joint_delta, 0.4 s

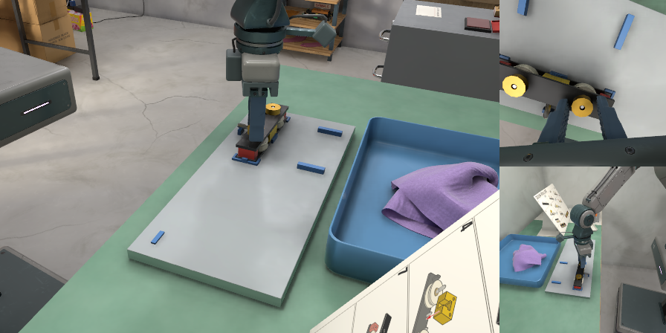R joints 0 44 37 98 -33 50 -162, 541 235 58, 0 0 -100, 55 -84 0, 34. Torso joints 481. Camera 844 -314 394, -41 73 -55, 86 51 3

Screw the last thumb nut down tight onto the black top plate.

R498500498500501499505477
